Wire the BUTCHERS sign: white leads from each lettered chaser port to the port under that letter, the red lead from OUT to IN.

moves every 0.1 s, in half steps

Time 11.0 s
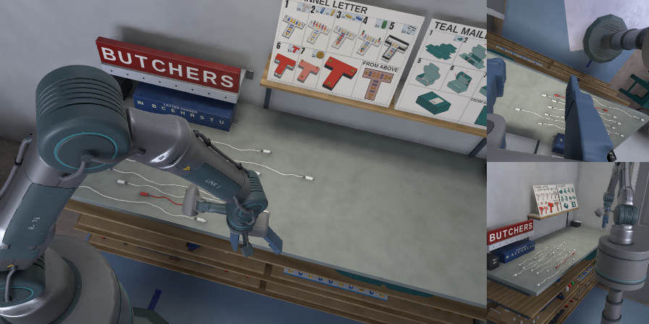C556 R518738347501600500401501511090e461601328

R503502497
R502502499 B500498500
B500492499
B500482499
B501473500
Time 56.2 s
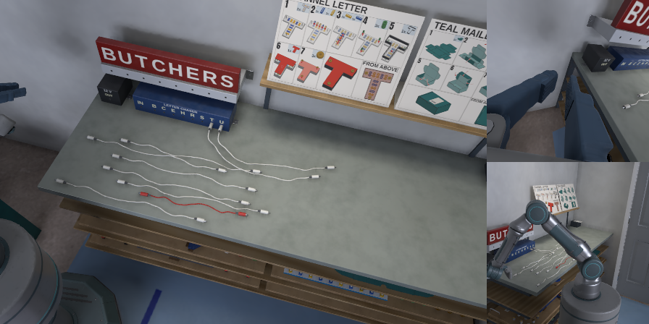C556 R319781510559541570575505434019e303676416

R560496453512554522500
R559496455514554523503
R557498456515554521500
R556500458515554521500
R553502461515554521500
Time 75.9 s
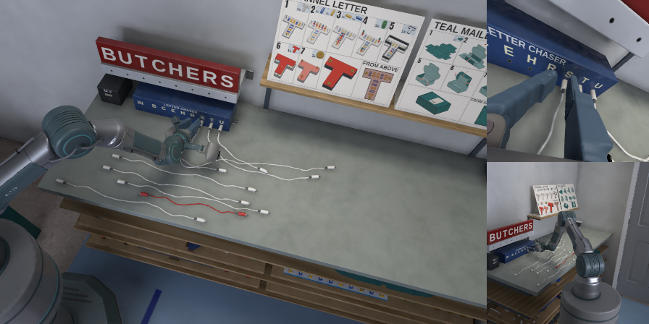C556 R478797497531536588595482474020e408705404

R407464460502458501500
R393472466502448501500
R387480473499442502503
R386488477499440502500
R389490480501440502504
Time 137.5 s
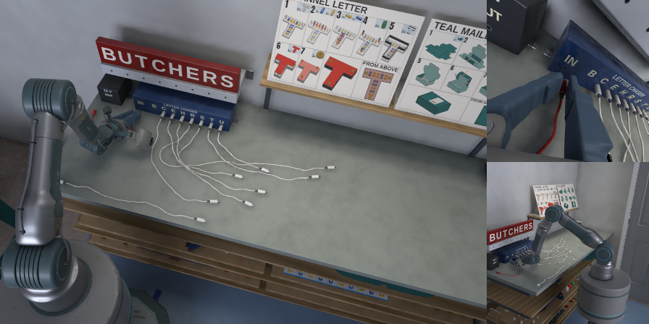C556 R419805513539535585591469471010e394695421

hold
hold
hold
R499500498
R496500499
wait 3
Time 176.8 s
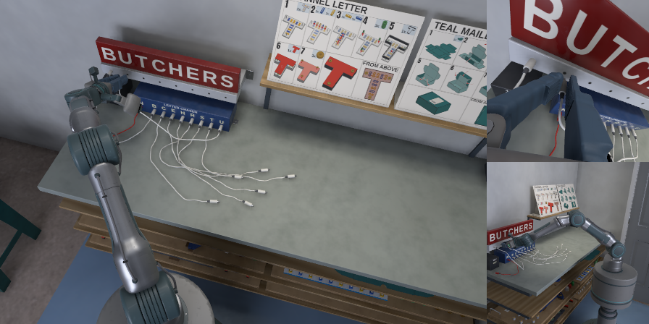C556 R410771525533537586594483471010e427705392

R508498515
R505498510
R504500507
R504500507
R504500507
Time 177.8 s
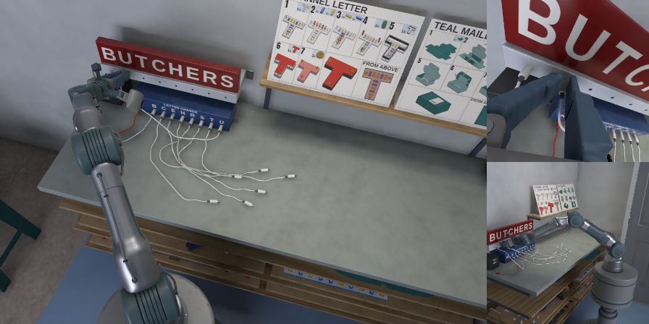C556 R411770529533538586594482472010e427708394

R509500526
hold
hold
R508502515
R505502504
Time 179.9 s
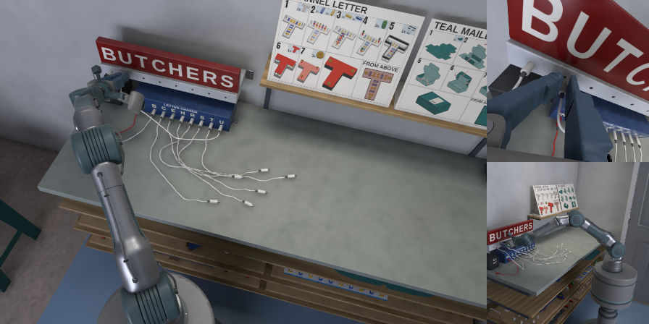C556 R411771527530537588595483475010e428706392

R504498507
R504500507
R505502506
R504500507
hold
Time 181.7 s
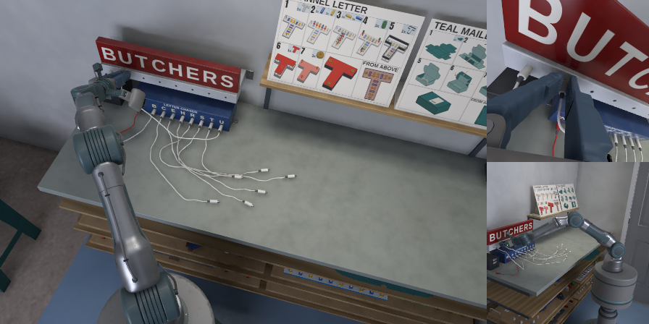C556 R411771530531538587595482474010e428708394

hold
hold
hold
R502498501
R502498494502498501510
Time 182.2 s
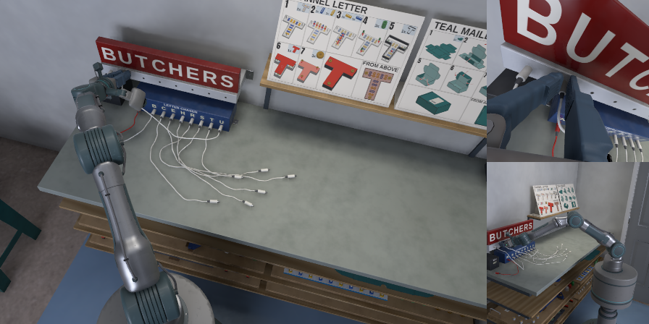C556 R411771531530538587595482475010e428709394

R500498492
hold
hold
hold
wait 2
R500488485
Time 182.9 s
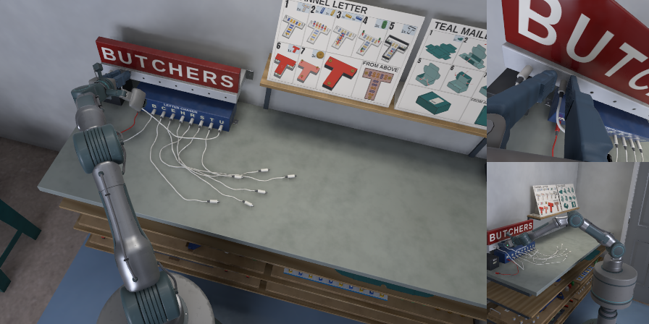C556 R411771530530537588595483475020e428708394

R500476471
R515466450502504501500
R538468436500506500500
R573478423500512500500
R605490420500520500500
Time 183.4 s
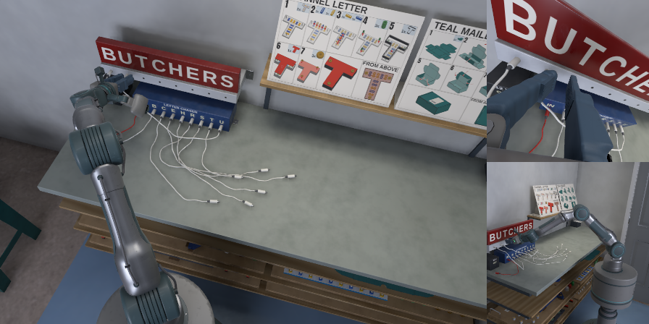C556 R420764516534537586594483470020e432695385

R626506420500524500500
R631512424500526500503
R634518427498528499500
R635520429498530499500
R637524432498532499500
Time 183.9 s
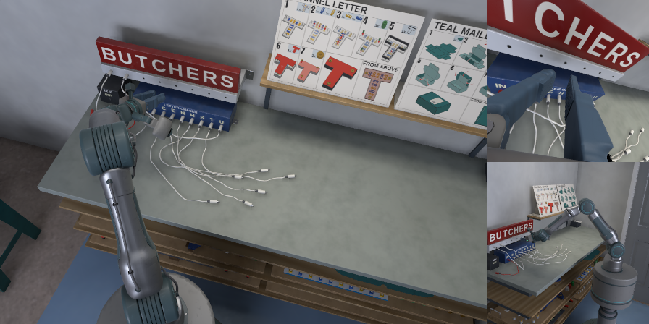C556 R452767498552537577585483450023e442685378

R639524432501532498500
R638528434501532498500
R636528434500532500503
R636530434500532500500
R638530434500532500504
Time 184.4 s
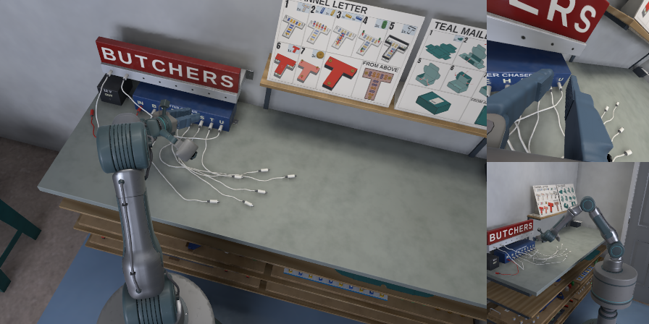C556 R485774483570536561570483430027e451682377

R638534436499532498500
R635534438499534498500
R635536440500532500500
R635536438500532500500
R635538438500530500503
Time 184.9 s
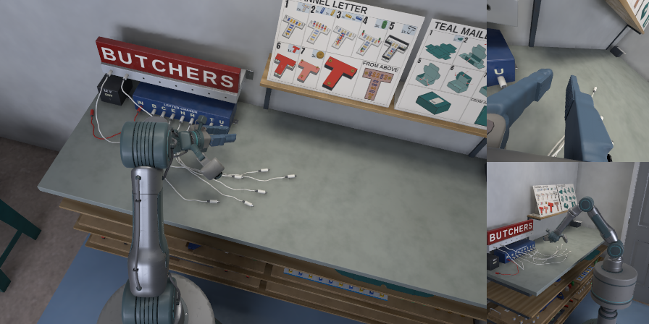C556 R515781469583536543551483416027e463684381

R632540441500530500504
R632542441500530500500
R630542442501528498500
R627546446501526498500
R621550450500524500500
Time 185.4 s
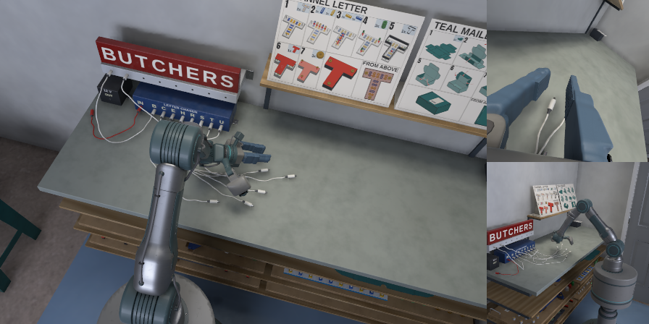C556 R547791455591536522530483406031e478691387

R606552458500522500503
R589550468500518500500
R565546477500512500500
R546540486500506500500
R523526492
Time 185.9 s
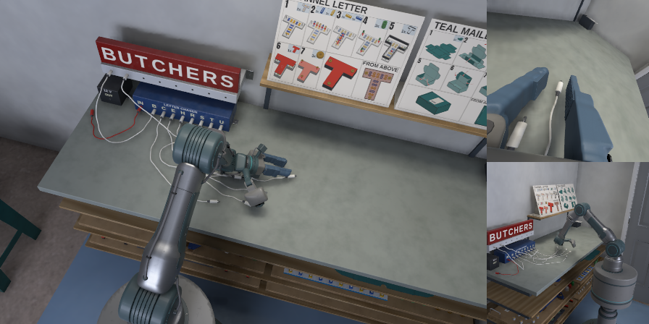C556 R568803448593536510517483403034e490701393

hold
hold
hold
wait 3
R500502500
hold
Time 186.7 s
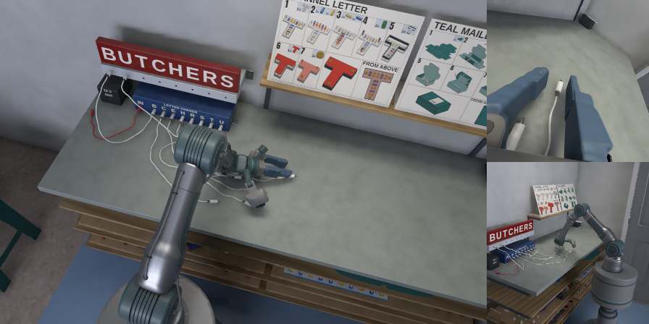C556 R568804448593536510517483403034e491702393

hold
hold
R515514500500504500485
R525524501500506500500
R525532501
R515526500
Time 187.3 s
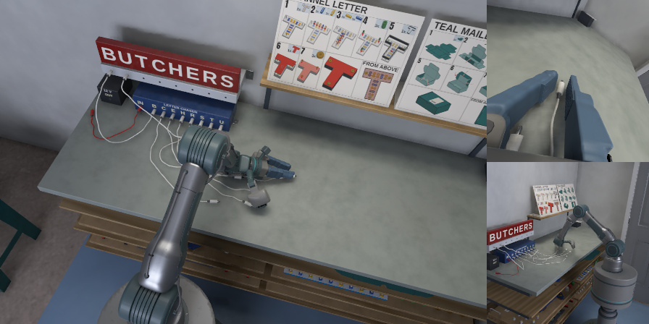C556 R571808449593536507514483403019e493706395

R507520498
R503516497
hold
R501510496
R501510496498500499481
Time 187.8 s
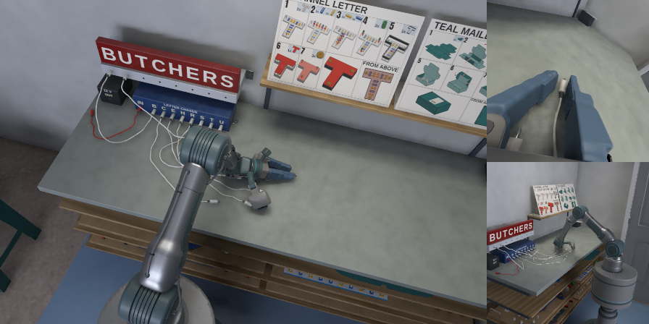C556 R572810449593535508514484402019e494708396

hold
hold
hold
hold
R502506494499500502500
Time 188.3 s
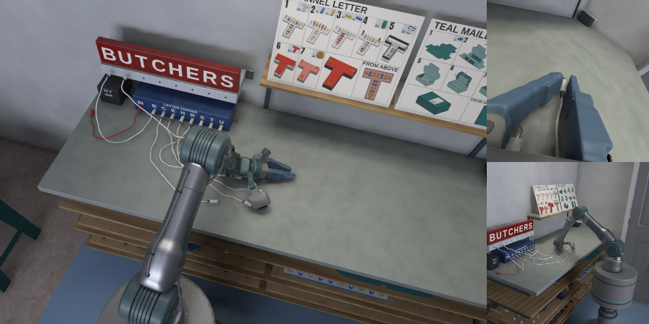C556 R572810449593535508514483402010e494708397

hold
hold
R490484497
R475462501498498501500
R449438512500492500500
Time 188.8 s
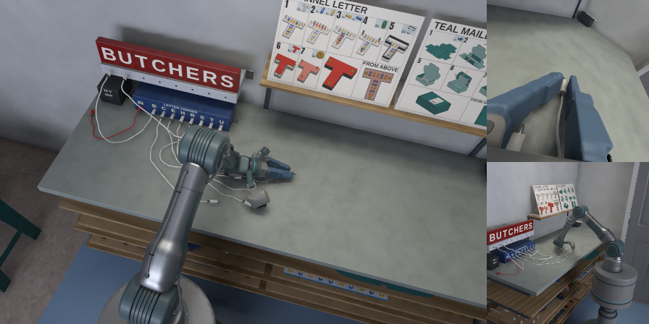C556 R570807449593535508515483403010e492705395

R423434521500484500500
R399436531500480500500
R385442537500476500500
R377452541500476500500
R373458542500474500500
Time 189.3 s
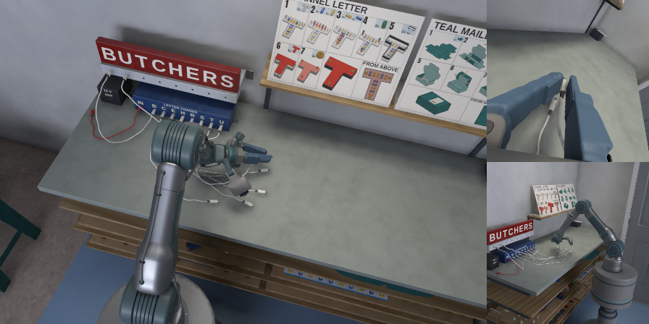C556 R548793456591535522529482406010e477692388

R372464544499472502500
R372468546499470502500
R371470548499470502500
R369474547499470502500
R369474547501470502500
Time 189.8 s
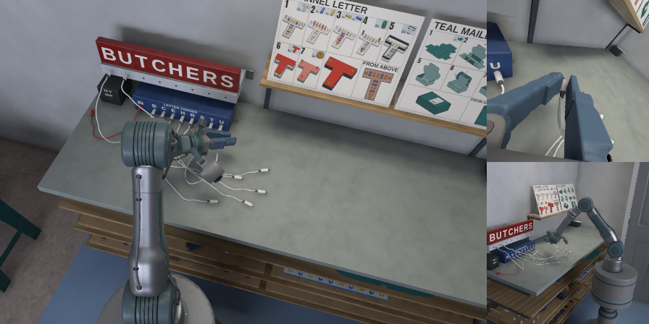C556 R515784468583536543551482416010e461685382

R369476549502470501500
R370478551500468500500
R370478551500468500500
R370478551499468502500
R370480553501470502500
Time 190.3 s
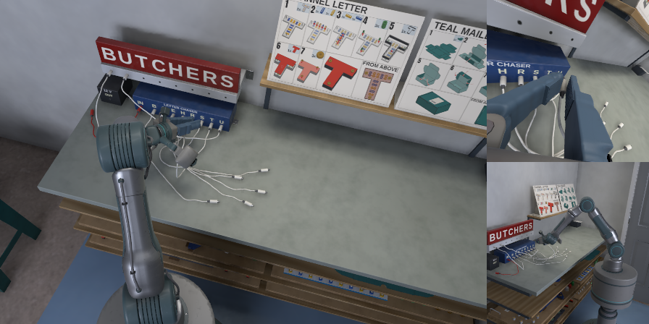C556 R478777482568537564573482434010e449683378

R371482556499470502500
R372484560499470502500
R373484563499470502500
R376486568502470501500
R381488571502472501500
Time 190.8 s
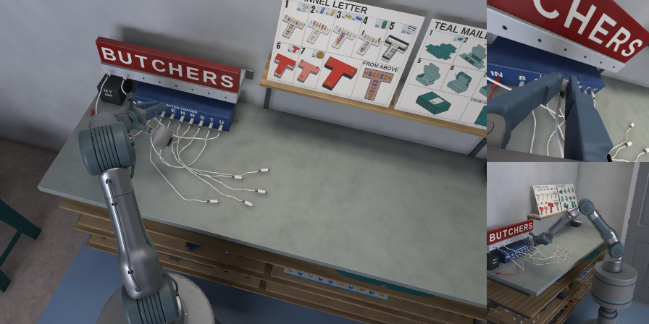C556 R446773497550537578587482453010e440687379

R392488577501474502500
R411492576499478502500
R436496575499482502500
R464500566502488501500
R488502555502492501500
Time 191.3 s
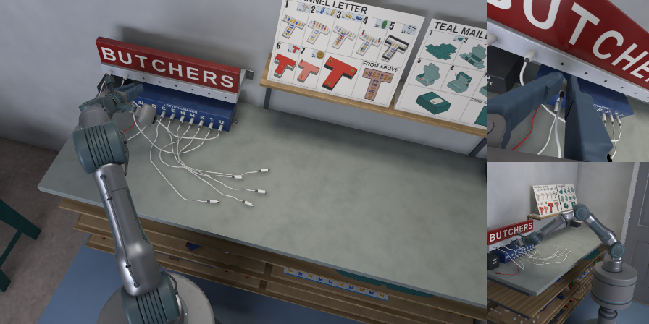C556 R426771514537538585593482468010e434696386

R501502532
hold
hold
hold
hold
hold
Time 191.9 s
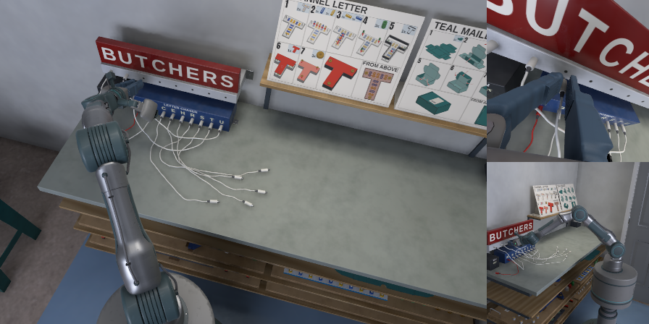C556 R425771520535537586594482470010e434698389

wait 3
R503500497
hold
hold
R507498504502496501500
R509496511
R511498514502496501500
R505500512
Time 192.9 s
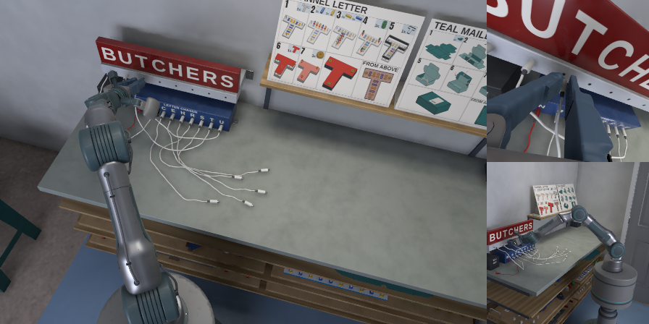C556 R426771522533537587594483471010e435698389

R503500509
R503500509
R504500507
R504500507
R505498506
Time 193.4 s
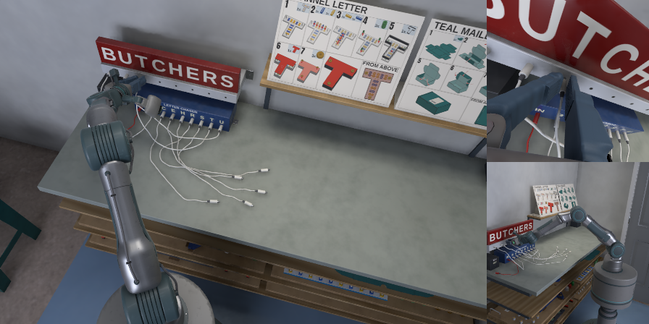C556 R427771525533537587594483472010e435700391

R506500508
R507500511
R506500514
R506500514
R506500516
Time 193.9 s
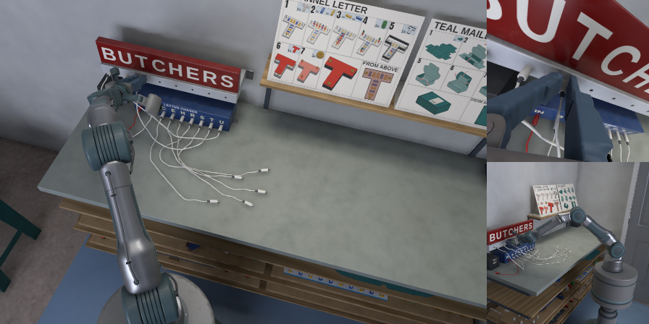C556 R427771526533538587594483472010e435701392

R506500514
hold
hold
R504498501
R503498497502500501510
R502498494502500501509
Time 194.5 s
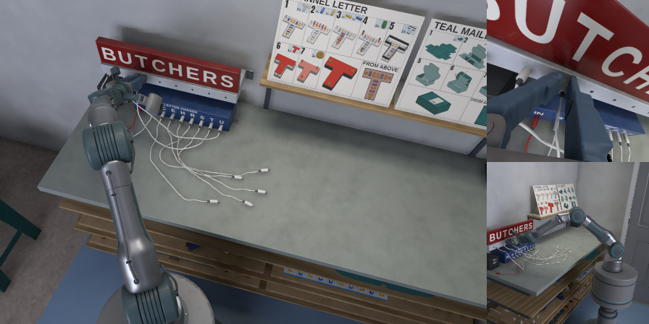C556 R427771527533537587594483472010e436701392

hold
hold
hold
hold
hold
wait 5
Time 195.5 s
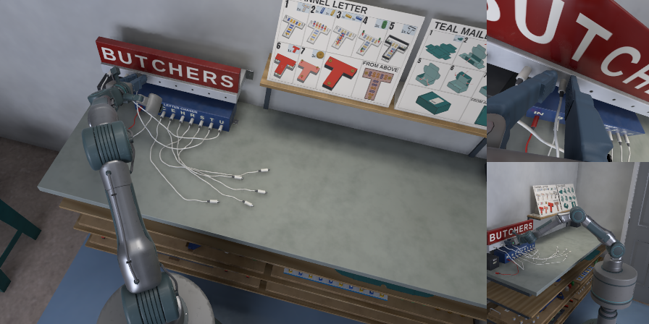C556 R427771526533537587594483472019e436701392

R498490485
R496478472
R501466446500504500500
R511468426500510500500
R528478404500518500500
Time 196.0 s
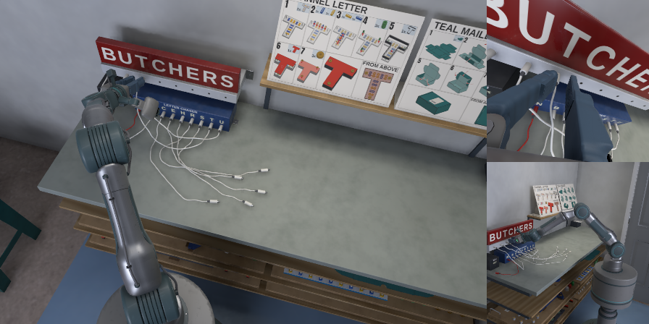C556 R428764515536536586593483468019e436693385

R544492392500526500500
R561508386499532498500
R564516388499536498503
R570524391498538499500
R572526392500540500505
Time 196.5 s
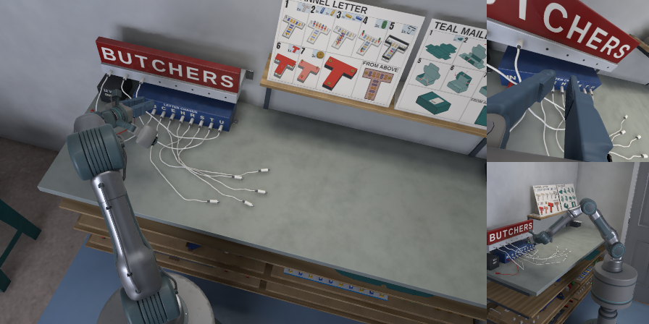C556 R442767489558537573581483444024e436684375

R573528392500540500500
R573530392501540498500
R575534395499542498500
R575538395498544499503
R574538397500544500500
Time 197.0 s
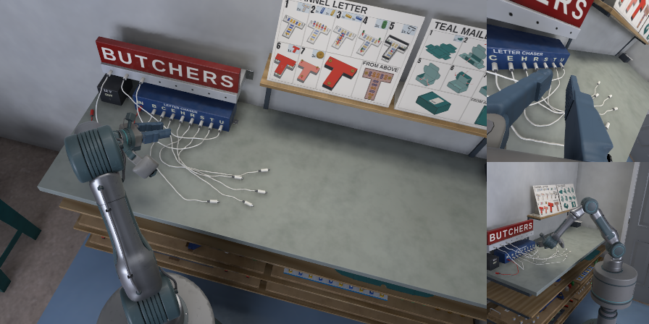C556 R459775463579536550558483421027e437682372

R576538397500542500500
R576542397501542498500
R576544399498542499503
R575548401498540499500
R574548403500540500500
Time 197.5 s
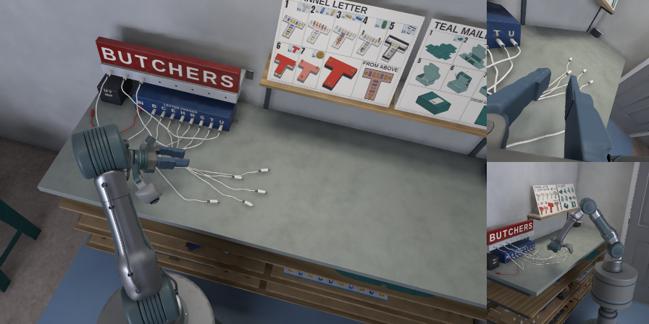C556 R477785439591536522529483406030e439684375

R574554405501538498500
R572556411500536500503
R569558422498532499500
R560556436500526500500
R548554456500518500500
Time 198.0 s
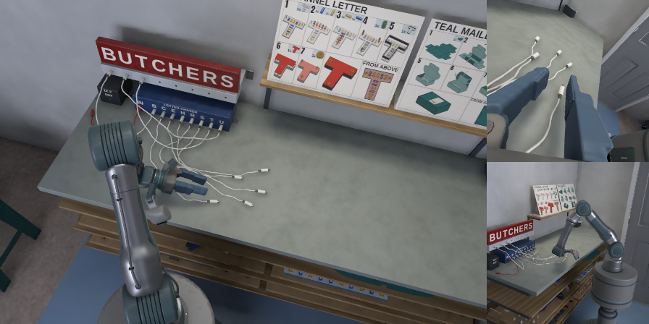C556 R494799420594535497503483402033e444690384

R536544471500512500500
R520526487
hold
R501502498
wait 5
R502502501
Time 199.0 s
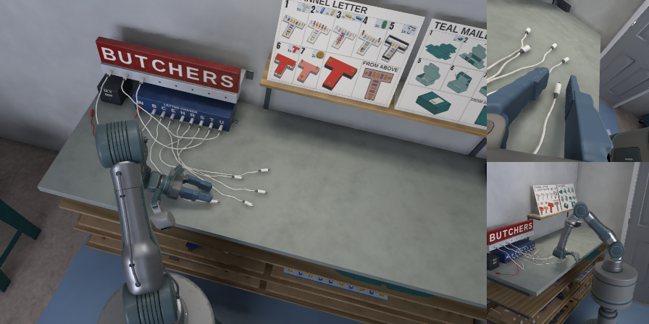C556 R497803418594535494500483402033e445693388

hold
hold
hold
R511514499499502502486
R521528500
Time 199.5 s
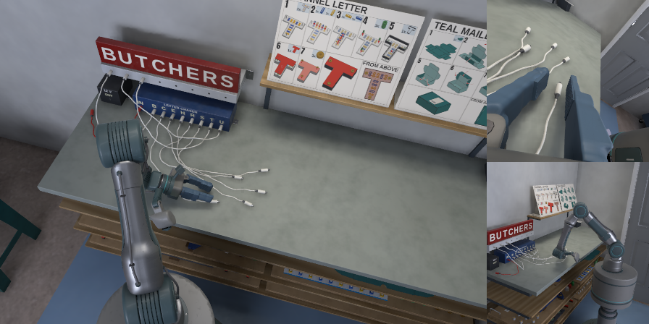C556 R498805419593535493499482402033e446694389

R521534500
R513528498
R505520497
R502516499
hold
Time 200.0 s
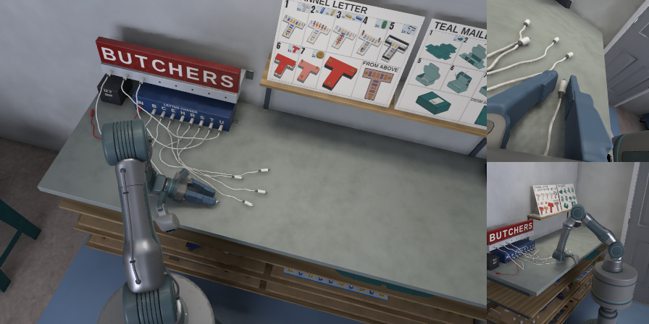C556 R500810419593535493499483402019e447698393

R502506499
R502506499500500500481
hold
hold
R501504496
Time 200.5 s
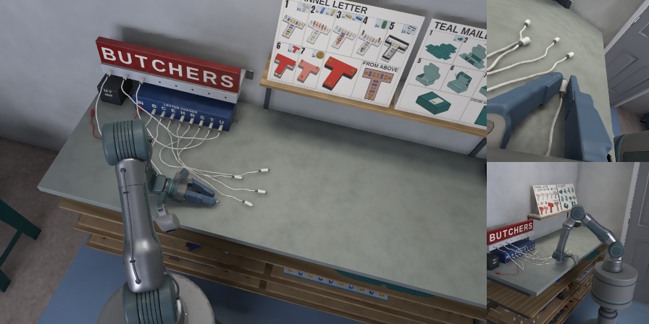C556 R501811419593535493499483401011e447699394

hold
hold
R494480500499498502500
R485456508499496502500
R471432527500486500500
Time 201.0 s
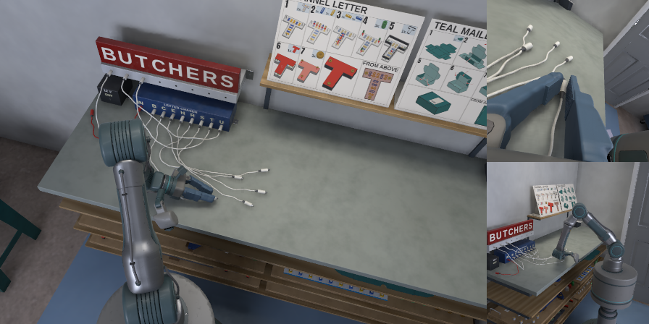C556 R498805420593536494501482402010e446695391

R460428544500478500500
R446430561500470500500
R439436572500468500500
R434446581500464500500
R433452587502462501500
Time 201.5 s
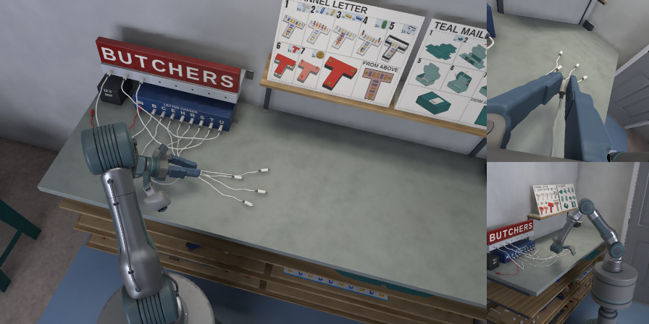C556 R484789437591536519527482405011e442686379

R432458588502460501500
R432462590502460501500
R434466591500460500500
R433470593499460502500
R434472595499458502500
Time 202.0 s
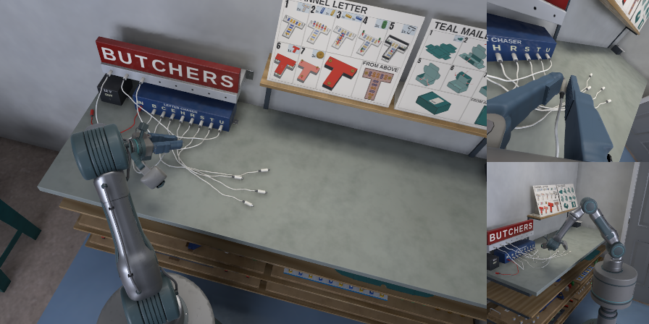C556 R466779461580537548556482419010e439683374

R434474595501458502500
R436476596501458502500
R435478600501458502500
R439480601500460500500
R442484604500460500500
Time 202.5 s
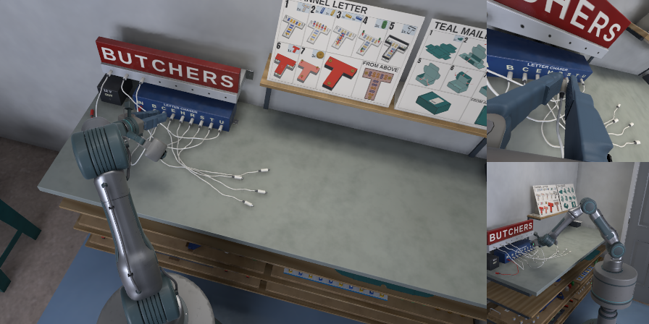C556 R452773483561537570578482441010e439683375

R448488606501462502500
R456488606501464502500
R469494599501468502500
R479498592499472502500
R494502576499480502500
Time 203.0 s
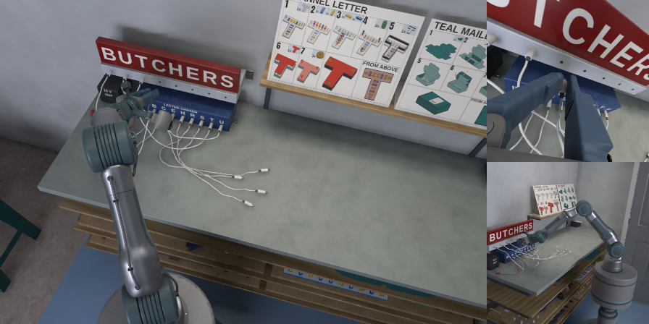C556 R441771511538538585593482467010e441689382

R502502557502488501500
R506504529502494501500
hold
hold
R505502497
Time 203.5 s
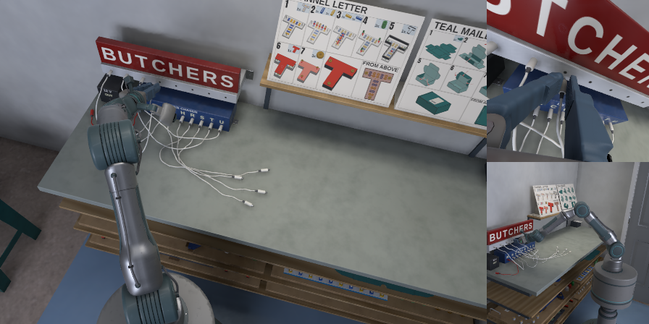C556 R441771516534537586594483470010e442692386

hold
hold
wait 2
R505500506496498501500
R507500512493496502500
R508498515495496503500
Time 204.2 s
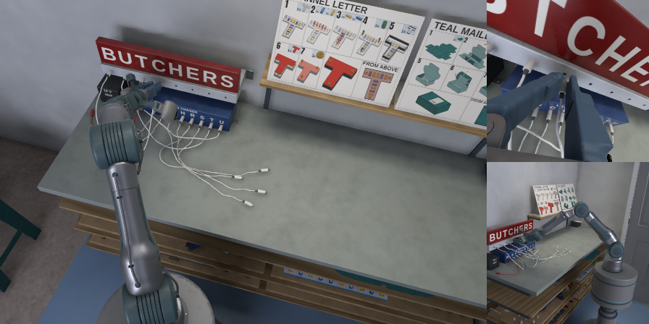C556 R442771518533540586594482472010e443692387

R505500512
R503500509
R504502507
R504500507
R504500507
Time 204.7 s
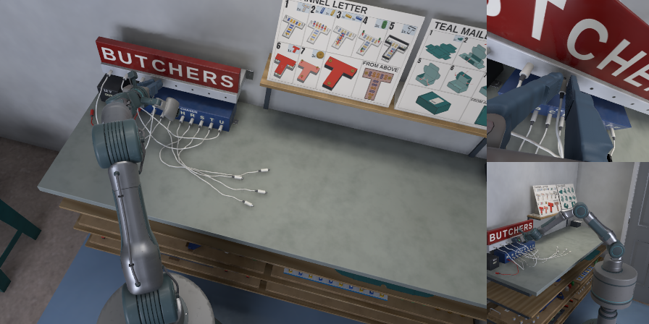C556 R443771521532541586595483473010e444694388

R504500507
R505500510
R507500512
R506500514
R506500516
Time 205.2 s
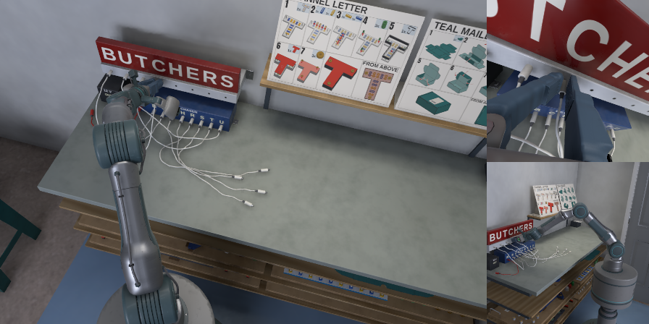C556 R443771522532541585595483473010e444695389

R507500519
R507500519
hold
hold
hold
R503500503
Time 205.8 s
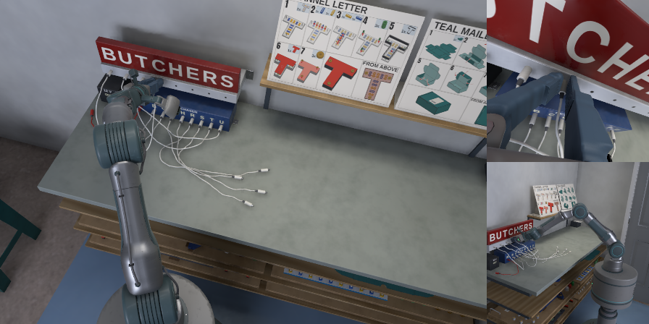C556 R443771523532541585595482473010e444695390

R502500499502500501510
R503500497502500501509
R503500497
hold
hold
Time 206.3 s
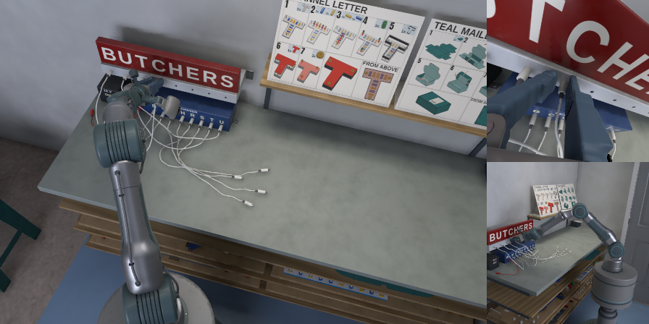C556 R443771523532540586595483473019e444695389

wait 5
R501500496
hold
hold
R498488485
R498478470
R508466446500504500500
